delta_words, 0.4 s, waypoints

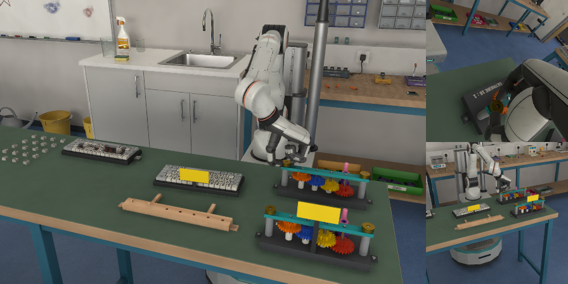R 235 570 1060, 0 100 0, 97 0 23, 10, tips 24 43 154, 26 87 156, 9 61 95, -14 57 86, -30 57 77. Base. Camera 1513, 0 41 91, 100 0 0

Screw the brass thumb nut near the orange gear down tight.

R left 3 up 1 away 1 cw 44 close 10t501509497i501491497m500501494r499501494l499502495 B500500500
